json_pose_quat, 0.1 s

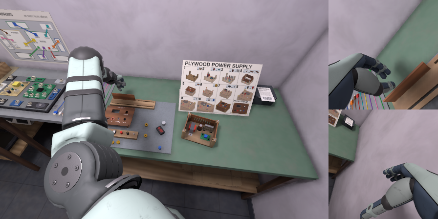R 332 -451 550, 0 0 -100, 100 0 0, 81, tips 13 -10 103, 18 89 104, 3 90 105, -11 90 102. L 416 695 121, 0 0 -100, -81 -59 0, 15, tips 13 -26 105, 20 -54 106, 6 -54 105, -8 -34 55. Base. Head 43 52. Camera 108 53 765, 45 42 -79, 69 -73 0
{"right": {"position": [0.332, -0.451, 0.550], "rotation": [0.001, -0.707, -0.707, 0.000], "gripper": 0.081, "thumb": [0.013, -0.010, 0.103], "index": [0.018, 0.089, 0.104], "middle": [0.003, 0.090, 0.105], "ring": [-0.011, 0.090, 0.102]}, "left": {"position": [0.416, 0.695, 0.121], "rotation": [0.001, 0.892, -0.452, -0.002], "gripper": 0.015, "thumb": [0.013, -0.026, 0.105], "index": [0.020, -0.054, 0.106], "middle": [0.006, -0.054, 0.105], "ring": [-0.008, -0.034, 0.055]}, "base": [0.000, 0.000, 0.000], "head": [0.757, 0.906]}

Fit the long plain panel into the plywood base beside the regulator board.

{"right": {"position": [0.332, -0.452, 0.550]}, "left": {"position": [0.415, 0.695, 0.119], "gripper": 0.016, "ring": [-0.008, -0.034, 0.056]}}
